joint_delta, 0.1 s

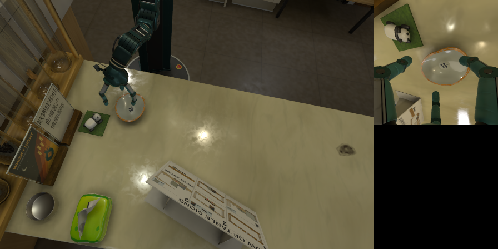R joints 23 15 102 -25 -74 -133, 511 -222 846, 27 -4 -96, -36 92 -15, 110, tips 0 -63 152, 55 32 153, -54 31 153. Torso joints 654. Base. Camera 1019 -119 1673, -37 17 -91, 20 97 10

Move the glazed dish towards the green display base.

R459527479502453432501t500500500i499499500m500500500 B500500500
